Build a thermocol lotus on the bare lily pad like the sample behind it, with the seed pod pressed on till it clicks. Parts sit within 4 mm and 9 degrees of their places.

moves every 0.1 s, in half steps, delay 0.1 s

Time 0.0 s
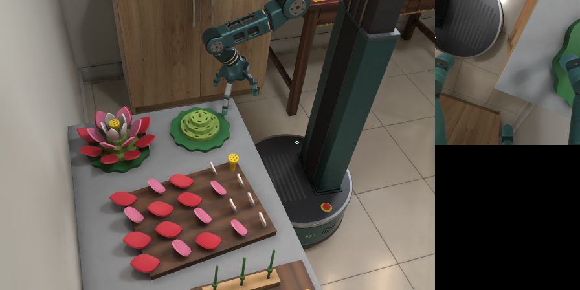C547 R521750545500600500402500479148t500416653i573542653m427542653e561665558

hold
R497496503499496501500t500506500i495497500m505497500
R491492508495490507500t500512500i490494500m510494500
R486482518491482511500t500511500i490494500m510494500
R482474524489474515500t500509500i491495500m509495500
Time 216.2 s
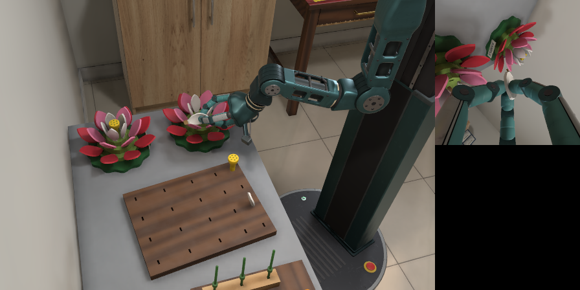C547 R497715480414546521455411509004t500490651i509505652m491505651e604682473

R495496515469554509500i494495496m504499498
R495496515469556509500i494495496m504499498
R495496515467556508500i494495497
R493496515467554508500i495495497m503499499
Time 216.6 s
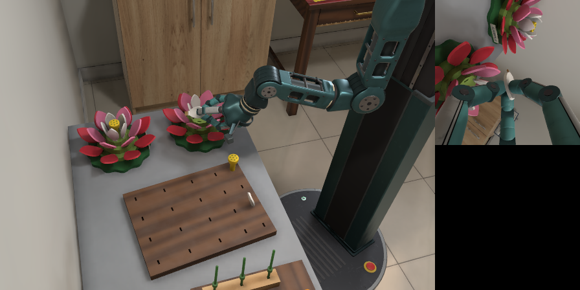C547 R496714484425549545473415546004t500490651i509505652m491505651e599682473

R493498517468554507500i494495497
R493498517468554505500i494494496
R493498517468554505500i494494496m504499498
R493500517465554504500i494494496m504499498
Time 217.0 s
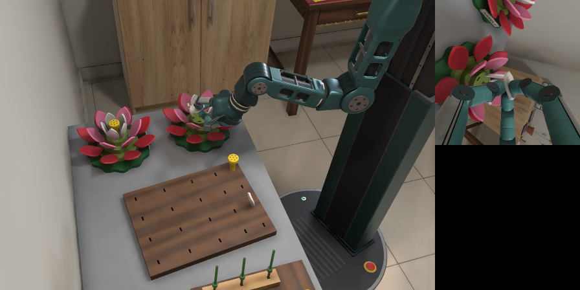C547 R495714488444559559501430571005t500490651i509505652m491505651e591681472

R493500517465552504500i494495496m503499498
R493500517465554504500i494495496m503499498
R494502519465554504500i494495496
R494502519465552504500i495495497m503499499
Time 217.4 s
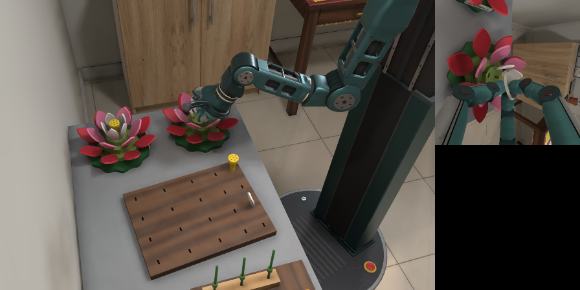C547 R494714492467573560534450580004t500490651i509505652m491505651e582680473

R494504519465552502500i495495496m503499499
R494506519462552501500i494495496m503499499
R495508521463550503500i494494496
R495510521465548502500i494494496
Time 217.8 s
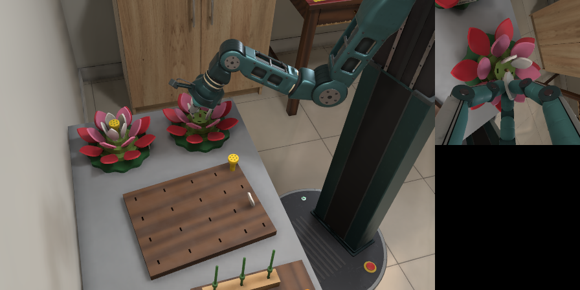C547 R494716496488588546565473570005t500490651i509505651m491505651e575678476

R496512518466544501500i494494497
R497516516470538500500i494494497
R496520514475532500500i494494496
R497524510481526500500i494494496
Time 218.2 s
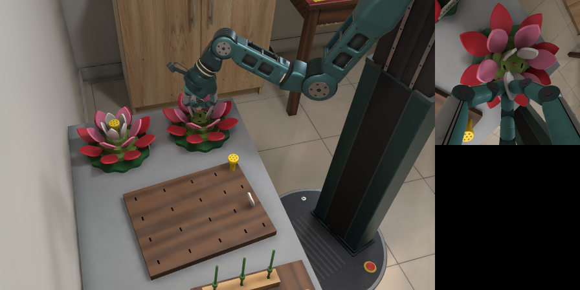C547 R493719499499597525585488551005t500490651i509505652m491505651e571676480

R498526507485518501500i494494496
R499522504492510501500i495495496
R499516503i495495496
R500510500500502500500i495495496m503499499
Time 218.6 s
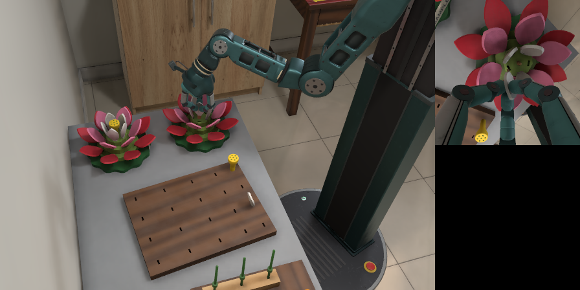C547 R493724501501599516591492541005t500490651i509505652m491505651e571676481

R500504500500500500500i494494496m503499499
Ri494494496m503499499
Ri494494496
Ri494494496
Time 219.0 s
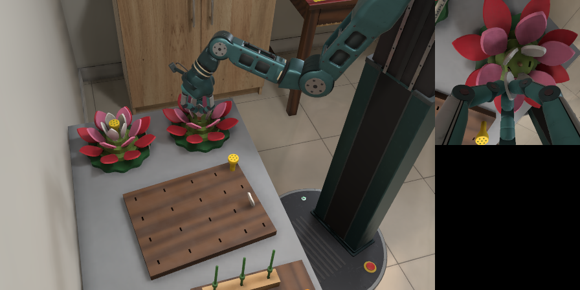C547 R493725501502599516591492541004t500490651i509505651m491505651e571676481

R500504500497500499500i494494496
R501508502497502497500i494494496
R499510503497502499500i494494497
R498510501i494494497
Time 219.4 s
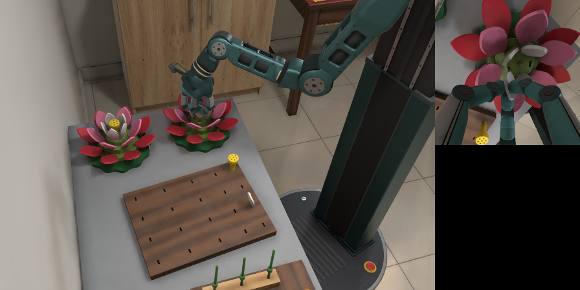C547 R493727501503599514591492540005t500490651i509505651m491505651e570676482

R500510500t501503499i494494496
R502508499t501503499i494494496
R502506499t501503499i494494496
R500506500i495494496m503499498
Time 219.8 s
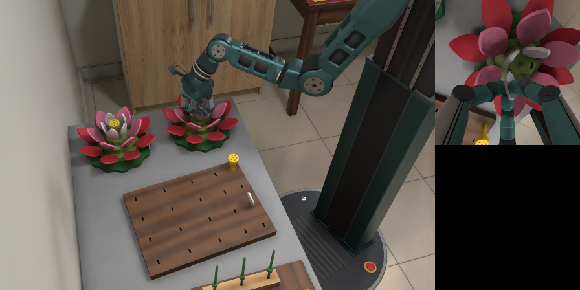C547 R493729501503599514591492540004t500490652i509505652m491505651e570676481

Ri495494496m503499498
Ri495494496
Ri494494497m503499499
Ri494494496m503499499
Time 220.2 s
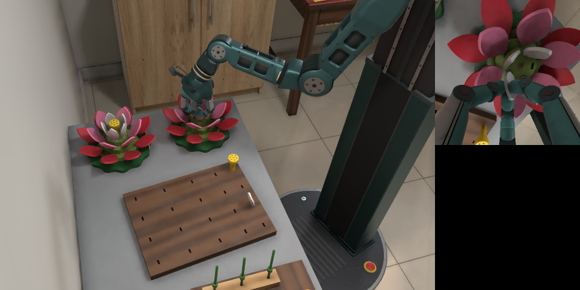C547 R493729501503599514591492540004t500490652i509505652m491505651e570676482

R500500500i494494496m503499499
R501506502i494494496m503499499
R501510502501500502500i495494496
R502510499i495494496
R502508499i495494496m503499498
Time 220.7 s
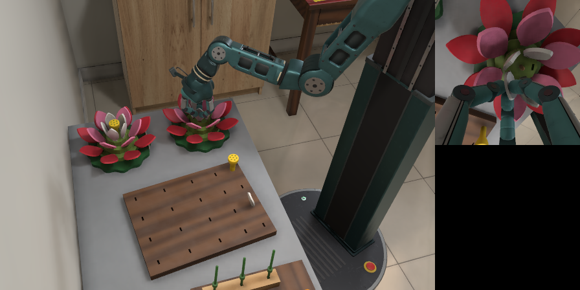C547 R493731501502599514591493540004t500490652i509505652m491505651e571676481

R500506500i494494496m503499498
R500502500i494494496m503499498
Ri495494496m503500499
Rt501503498i495494496m503500499
Rt500502499i496496498m502500500
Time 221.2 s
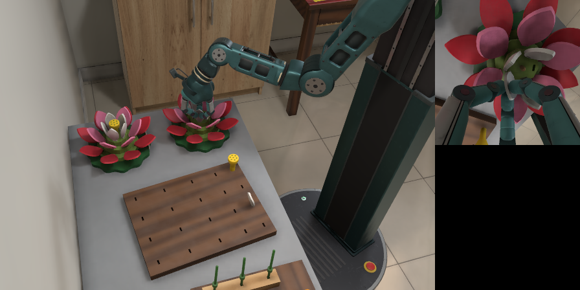C547 R493731501502599514591493540004t500490651i509505651m491505651e571676481

R500502500t500501500i499498500m501500500
Rt500499500i501500500m499500500
R500500500t500498500
R499496498t500498500i501501500m498501500
R499484496t500497500i502501500m497502500
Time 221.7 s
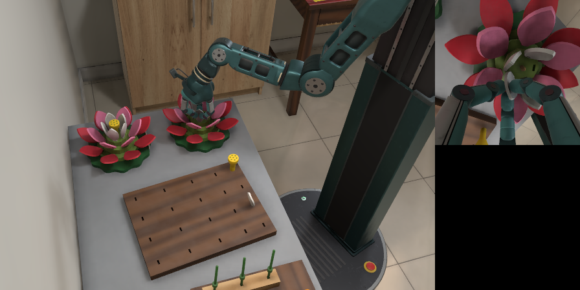C547 R493731501502599514591493540007t500488652i511506652m490506651e571676481

R500472494498498501500t500494500i505503500m494503500
R503458484497496499500t500492501i507504500m493504501
R510450467499492496500
R521452440497480492500
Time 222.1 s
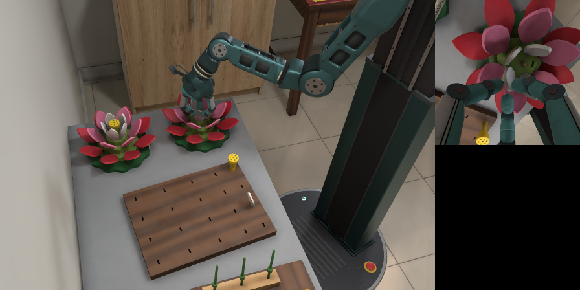C547 R493724498502599513590493542020t500481652i516509652m484509652e571676480

R535464413494468489500t500498500
R542478396493460487500
R546490389493456486500
R549500387492454484500
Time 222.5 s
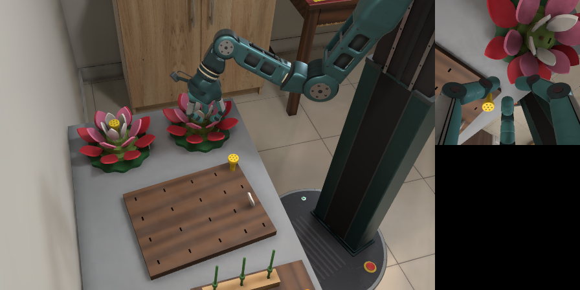C547 R501717479506599511576488564025t500479652i518510652m482510652e574678475

R552508388492454484500
R550514389490454484500
R551518391490454484500
R551524397492458484500
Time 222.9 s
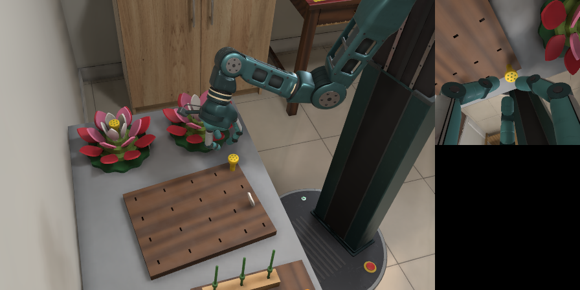C547 R512719454514599509547485587025t500479652i518511652m482510652e576678470

R548530407493460486500
R540532422492466488500
R535534437492474490500
R527536457495482493500
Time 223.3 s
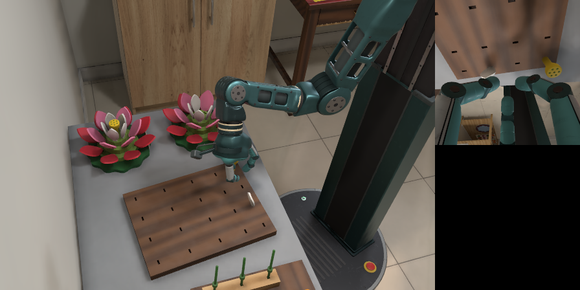C547 R523725435521597510520486597025t500479652i518511652m482510652e576678465

R520534472497486497500
R514528485497492497500
R509520495
hold
